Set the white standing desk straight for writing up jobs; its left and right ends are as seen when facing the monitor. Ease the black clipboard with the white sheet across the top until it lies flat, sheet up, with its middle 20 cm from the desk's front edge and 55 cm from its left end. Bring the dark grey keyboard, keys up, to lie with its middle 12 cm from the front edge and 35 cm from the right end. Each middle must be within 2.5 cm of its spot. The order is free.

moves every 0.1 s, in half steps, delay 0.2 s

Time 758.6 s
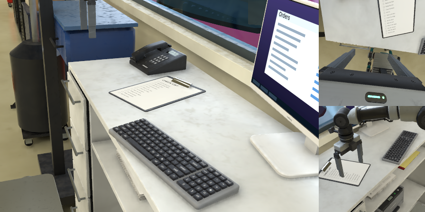C524 R441589617500600500537500407128e386514548

hold
R509506499
R520514498500496500500
R544528496500494500500
R565544493500490500500
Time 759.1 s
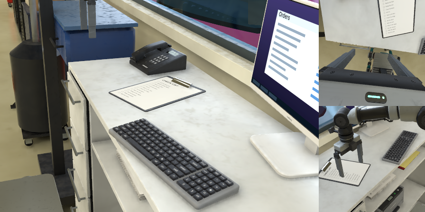C524 R441589617500600500537500407128e386514548

R586558489500486500500
R601568488500484500500
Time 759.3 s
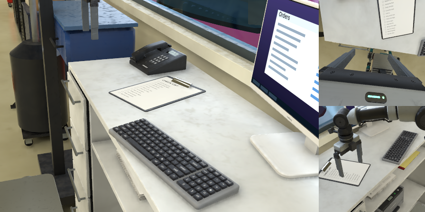C524 R444591617500600500538500408128e388514549

R610572487500484500500
R612574486500484500500
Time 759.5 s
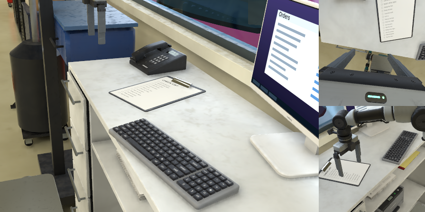C524 R453597616500600500543500410128e394518552

R612574486502482499500
R612574486501482497500
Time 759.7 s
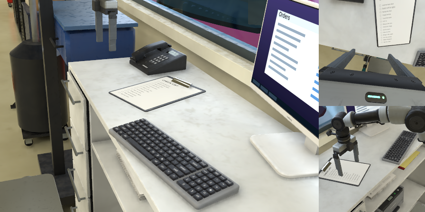C524 R462603614499600500547500412128e401523555

R612574486501482497500
R613574488501484497500
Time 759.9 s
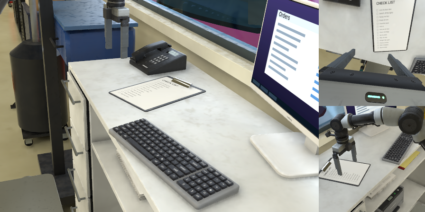C524 R472609613499600500552500415128e408528557

R613574488500484500500
R612574486500484500500
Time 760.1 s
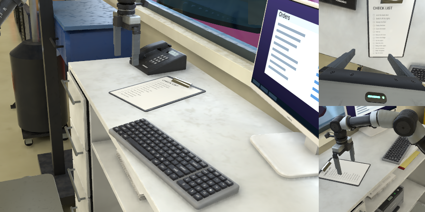C524 R481616612500600500556500417128e415534559

R601578488502484499500
R588584488501486497500
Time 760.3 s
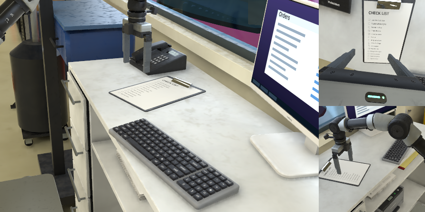C524 R491622611499600500560500420128e423543561

R562582492501490497500
R537574497
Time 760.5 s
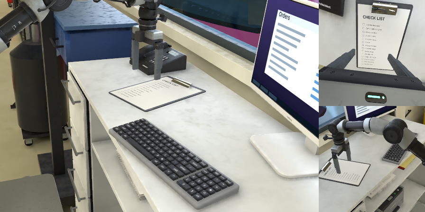C524 R500629610499600500564501423128e429551561

R516552500
hold
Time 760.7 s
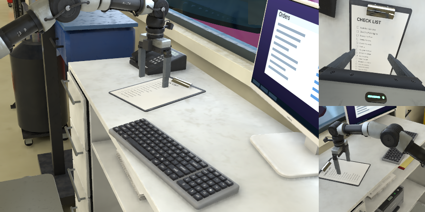C524 R504634609499600500566500425128e431555562

hold
hold
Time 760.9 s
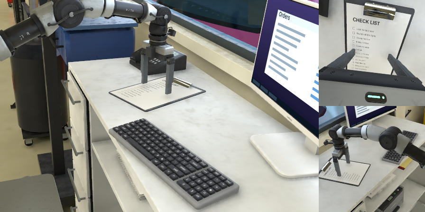C524 R506640609500600500567500425128e432559562

R500500500
R500506500
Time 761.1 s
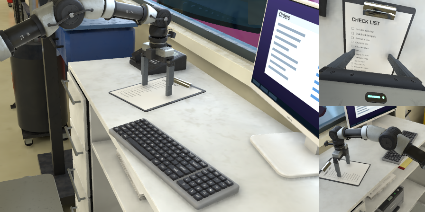C524 R506641609500600500567500425128e432558562

R500516500
R500522500
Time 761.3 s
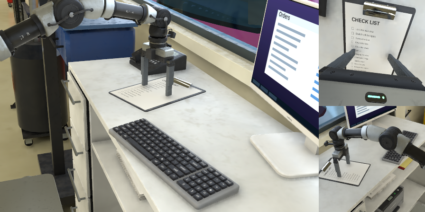C524 R506641609500600500567500425128e432558562

R500522500
R499522498
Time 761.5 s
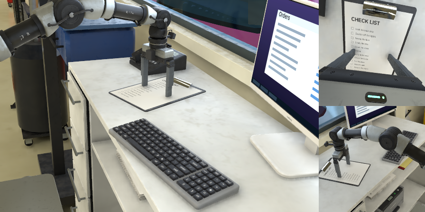C524 R506643609500600500567500425128e433559562

R499522494500502500500
R495522487498506501500
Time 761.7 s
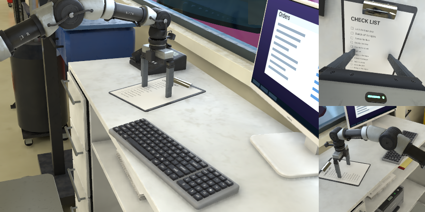C524 R506643609500600500567500425128e433559562

R490522475498512501500
R483520459499518503500
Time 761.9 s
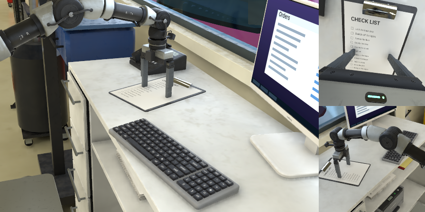C524 R506643609501600501567500425128e432558562

R482520453498522501500
R477520444498526501500
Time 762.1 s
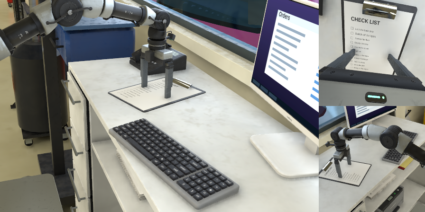C524 R505643606501600501563500423128e431555561

R475522441499528503500
R474522439499528503500
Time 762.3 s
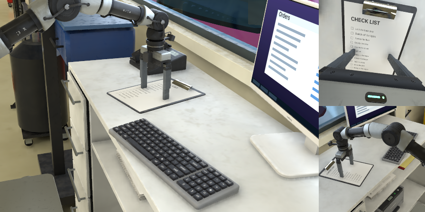C524 R504643603501600501558500419128e430550558

R476522442499526503500
R475522445499526503500
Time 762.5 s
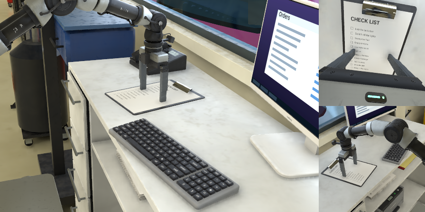C524 R502643597501600501552500414128e428546556

R476522442498526504500
R478520450499524503500
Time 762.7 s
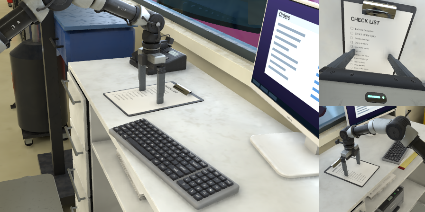C524 R501643595501600501548500412128e427544555

R480520461498518504500
R487520473499514503500
